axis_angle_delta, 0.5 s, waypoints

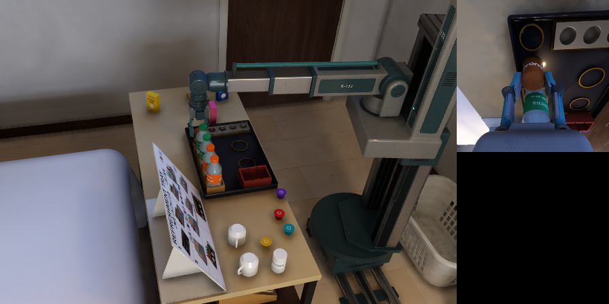R 776 91 77, 0 0 -100, -97 -24 0, 41. Base. Camera 704 1532 1225, -3 -75 -66, -100 0 4

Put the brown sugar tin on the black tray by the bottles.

position: 0.0 0.0 0.0; rotation: -0.11 -0.04 -0.99 0.3; gripper: 5.4
